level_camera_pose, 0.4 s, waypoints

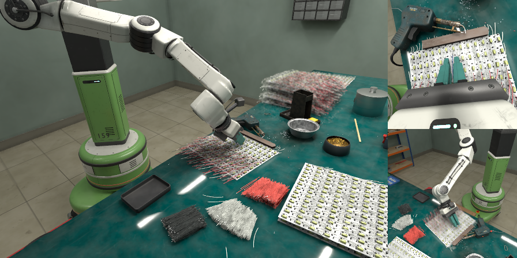R 135 455 741, 52 76 39, 60 0 -80, 11. Camera 479, -3 48 88, 100 6 0
R534614435552576539560500420011

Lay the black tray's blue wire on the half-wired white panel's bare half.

R533611435552577539560500420051
